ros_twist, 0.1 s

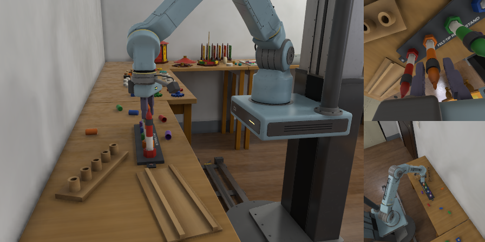R 553 259 115, 0 0 -100, -45 -89 0, 30. Base. Camera 595 1098 361, -16 -94 -30, -99 17 0

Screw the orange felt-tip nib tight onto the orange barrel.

twist: {linear: {x: -0.030, y: -0.001, z: 0.009}, angular: {x: 0.00, y: 0.00, z: 1.77}}
gripper: {position: 0.030}
cmd_vel: {linear: {x: 0.000, y: 0.000}, angular: {z: 0.00}}
